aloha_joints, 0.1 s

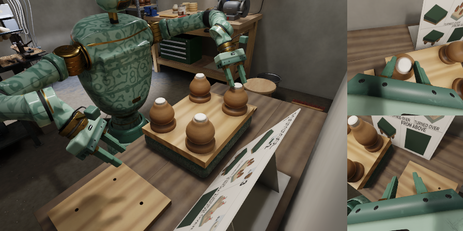R joints 89 76 -67 98 -100 76 -43, 575 -382 178, 47 40 -79, 65 -76 0, 40. L joints 117 38 -99 94 -120 67 19, 661 132 203, 56 -26 -78, -43 -90 -1, 46. Torso joints 229. Base. Camera 952 -550 568, -56 59 -58, 75 65 -7
[2.041, 0.656, -1.724, 1.649, -2.088, 1.166, 0.335, 0.42, 1.558, 1.325, -1.165, 1.703, -1.750, 1.332, -0.750, 0.37, 0.229, 0.000, 0.000, 0.000]

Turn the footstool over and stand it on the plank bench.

[2.042, 0.657, -1.724, 1.651, -2.089, 1.166, 0.335, 0.42, 1.558, 1.323, -1.165, 1.702, -1.751, 1.332, -0.750, 0.28, 0.229, 0.000, 0.000, 0.000]
